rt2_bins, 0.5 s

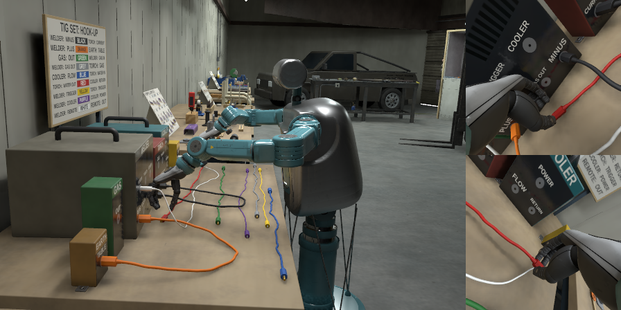R 521 -234 878, 5 -17 -98, 100 2 5, 11, tips 15 33 124, 24 59 125, 6 59 125. L 585 468 852, 6 16 -99, -100 7 -4, 30, tips 15 -24 125, 24 -69 125, 6 -69 125. Base. Camera 320 1857 1324, 3 -98 -21, -100 -4 3

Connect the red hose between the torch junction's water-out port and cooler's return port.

0 128 128 128 128 128 128 255 128 128 128 128 128 128 128 128 128 128 123 101 128 128 120 176 128 128 128 128 128 128 128 128 128 128 128 128
